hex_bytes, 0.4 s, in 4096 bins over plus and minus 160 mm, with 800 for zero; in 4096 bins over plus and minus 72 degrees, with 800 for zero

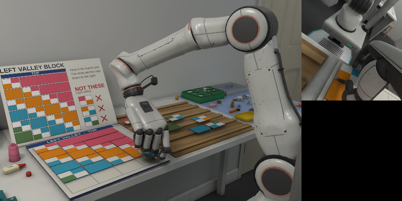R 6 450 863, -5 100 6, 61 8 -79, 26, tips 24 33 155, 24 98 158, 9 63 91, -14 60 82, -31 58 74. Base. Camera 479, 1 30 96, 100 -2 0

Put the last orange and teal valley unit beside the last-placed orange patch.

80180F8AB7FD803802EBA800800800800800800800800800800800800800800800800800800
